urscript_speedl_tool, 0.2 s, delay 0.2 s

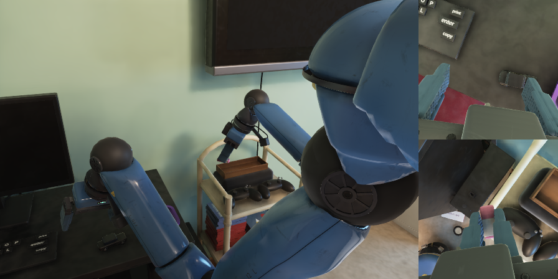R 57 462 883, -40 91 14, 35 0 94, 17. L -271 452 548, -42 87 27, 79 21 57, 94. Camera 1282, 1 41 91, 100 -1 0

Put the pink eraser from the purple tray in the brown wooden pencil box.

speedl(in_tool([-0.041, 0.239, 0.013, -0.32, 0.01, 0.62]), a=5) # right
rq_move(255) # right
speedl(in_tool([0.000, 0.000, 0.000, 0.00, 0.00, 0.00]), a=5) # left
rq_move(0) # left
